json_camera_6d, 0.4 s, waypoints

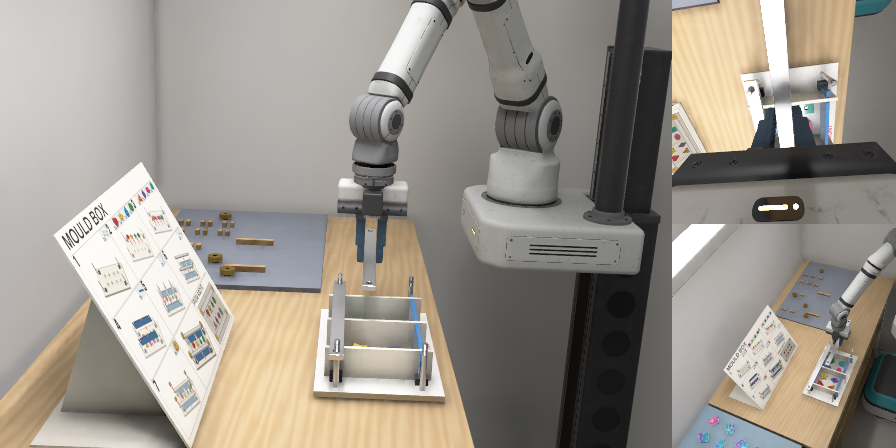R 56 50 1380, -4 96 27, 100 5 -4, 19. Base. Camera 537, 4 -96 -27
{"arm": {"position": [0.056, 0.050, 1.380], "rotation": [0.051, -0.272, 0.961, 0.998, 0.049, -0.039], "gripper": 0.019}, "base": [0.000, 0.000, 0.000]}

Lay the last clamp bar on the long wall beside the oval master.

{"arm": {"position": [0.112, 0.085, 1.273], "rotation": [0.029, -0.263, 0.964, 0.999, 0.046, -0.018], "gripper": 0.000}, "base": [0.000, 0.000, 0.000]}
